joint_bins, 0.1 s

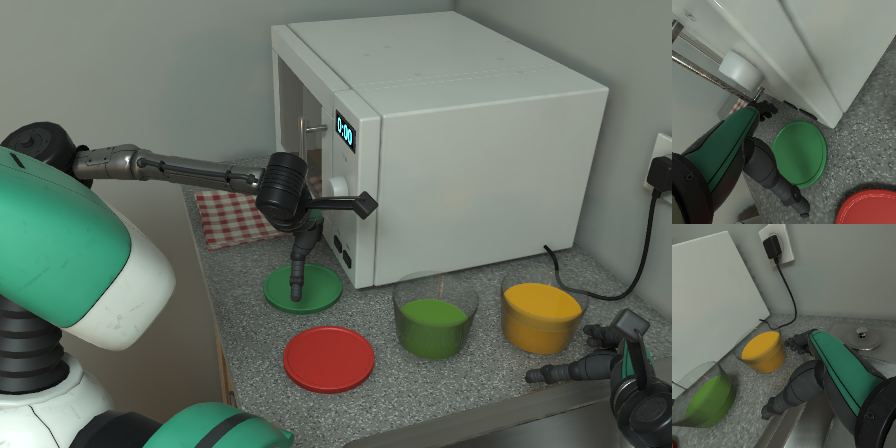R joints 98 113 -77 110 135 -35 23, 510 -434 55, 38 76 -53, 90 -44 3, 96, tips 15 -12 123, 21 106 124, 4 106 125, -13 107 122, -28 104 102. L joints 130 10 -92 92 75 -100 97, 540 -51 44, -1 4 -100, -94 -33 -1, 96, tips 15 31 113, 21 -123 112, 4 -125 113, -13 -125 110, -29 -120 89. Torso joints 118. Camera -150 -443 603, 77 38 -52, 45 -89 1

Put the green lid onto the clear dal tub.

129 120 125 118 133 130 126 255 128 128 128 128 128 128 128 128 128 128 128 128 128 128 128 126 128 127 129 126 129 130 255 128 128 128 128 128 128 128 128 128 128 128 128 128 128 128 128
